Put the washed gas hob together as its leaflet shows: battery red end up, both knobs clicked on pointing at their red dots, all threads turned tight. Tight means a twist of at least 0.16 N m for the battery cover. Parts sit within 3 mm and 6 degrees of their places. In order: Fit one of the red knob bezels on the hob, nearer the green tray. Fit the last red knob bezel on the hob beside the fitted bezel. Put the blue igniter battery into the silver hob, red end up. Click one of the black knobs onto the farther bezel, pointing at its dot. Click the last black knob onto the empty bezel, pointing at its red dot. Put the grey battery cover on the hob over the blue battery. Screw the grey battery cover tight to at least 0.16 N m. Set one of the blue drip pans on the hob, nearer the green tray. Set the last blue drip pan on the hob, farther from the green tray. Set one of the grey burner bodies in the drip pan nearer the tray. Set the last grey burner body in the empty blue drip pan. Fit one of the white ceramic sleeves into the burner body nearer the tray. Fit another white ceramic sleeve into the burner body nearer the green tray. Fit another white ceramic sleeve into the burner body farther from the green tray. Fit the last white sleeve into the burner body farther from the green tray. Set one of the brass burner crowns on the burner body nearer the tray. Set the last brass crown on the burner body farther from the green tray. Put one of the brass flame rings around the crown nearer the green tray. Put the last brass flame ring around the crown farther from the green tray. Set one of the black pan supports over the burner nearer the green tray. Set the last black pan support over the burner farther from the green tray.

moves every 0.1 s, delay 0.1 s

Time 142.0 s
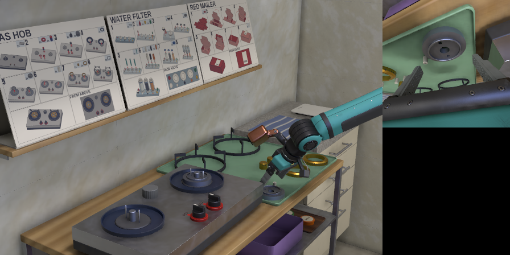C518 R567693691461585536432500426104

R500500497496462495500
R501500496497461494500
R501500496498461495500
R502500497499464495500
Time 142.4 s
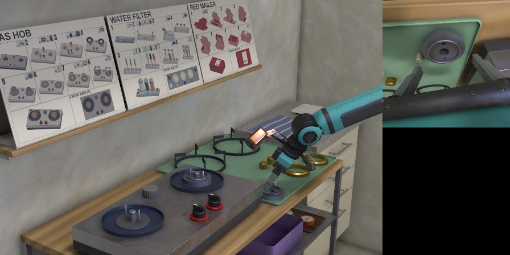C518 R567694690456588517464500407104

R502500498499469496500
R502502500499476496500
R502505502499484497500
R502505503
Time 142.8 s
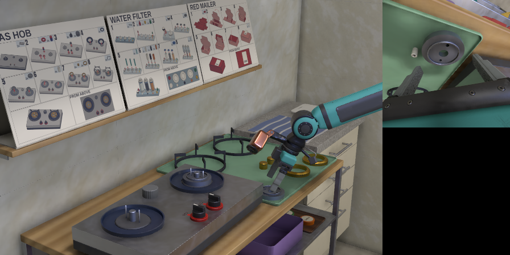C518 R567695689458591501498501400104

hold
R502501501500498500500
hold
hold
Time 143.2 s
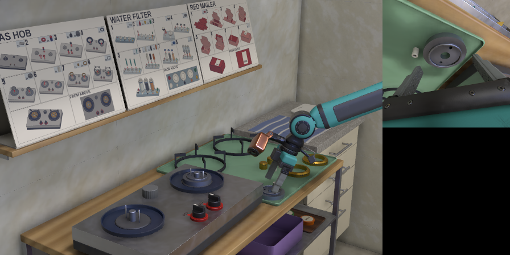C518 R568696690459591498506500400104

hold
R501504500
R501509500
R500514500
